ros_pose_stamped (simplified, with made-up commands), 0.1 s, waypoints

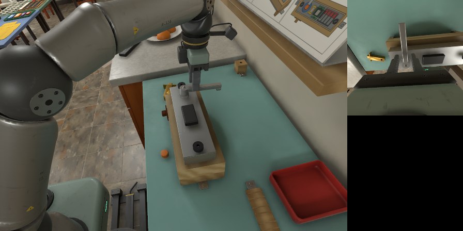R 500 304 159, -9 0 -100, 0 -100 0, 33. Camera 422 -174 524, 0 70 -71, 98 -13 -13
pose: {position: {x: 0.5002, y: 0.3043, z: 0.1586}, orientation: {x: -0.999, y: 0.000, z: 0.044, w: 0.001}}
gripper: {position: 0.0329}

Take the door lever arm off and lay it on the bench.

pose: {position: {x: 0.5001, y: 0.3043, z: 0.1406}, orientation: {x: -0.999, y: 0.000, z: 0.041, w: -0.002}}
